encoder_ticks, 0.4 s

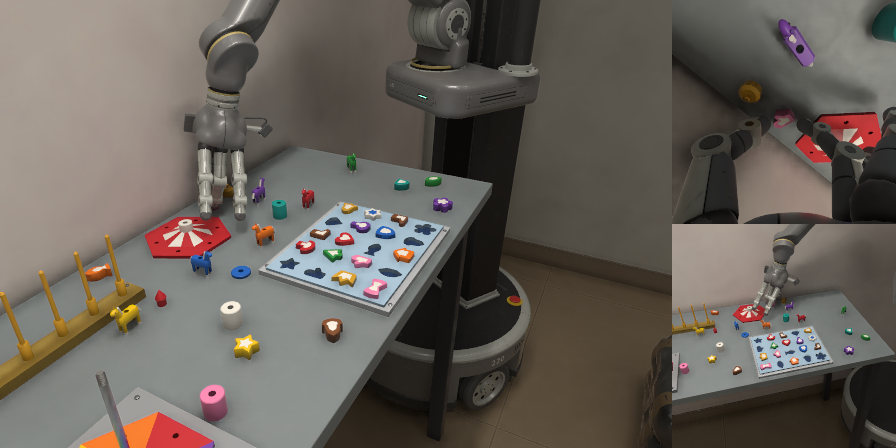R joints -4 40 10 98 -30 36 -63, 688 103 834, 24 -4 -97, 14 99 0, 35, tips 0 -30 176, 30 124 157, 0 28 178, -30 122 160. Torso joints 705. Base. Camera 910 1042 1278, -41 -77 -49, -88 48 -2
2004,2501,2160,3160,1702,2461,1326,35,0,-30,176,30,124,157,0,28,178,-30,122,160,705,0,0,2048

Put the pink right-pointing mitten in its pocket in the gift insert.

2000,2511,2156,3158,1701,2450,1335,11,0,-23,176,30,124,157,0,18,178,-30,125,157,705,0,0,2048
